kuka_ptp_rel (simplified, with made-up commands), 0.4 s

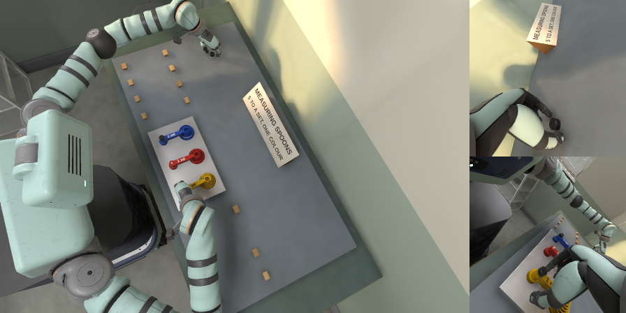R joints 91 80 -43 129 -87 78 140, 445 -118 87, 0 0 -100, 1 100 0, 25, tips 12 13 105, 13 66 105, 5 36 62. L joints 89 68 -46 57 -105 76 115, 751 378 25, 12 12 -98, -71 71 0, 19, tips 13 -17 104, 13 -61 105, 5 -36 62. Torso joints 50. Base. Camera 478 -265 898, 19 24 -95, 90 -42 8

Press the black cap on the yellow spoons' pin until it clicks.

R: PTP_REL {A1 -0.91, A2 0.01, A3 -0.37, A4 0.22, A5 -0.50, A6 -0.80, A7 -0.14}
R: GRIP(25.2)
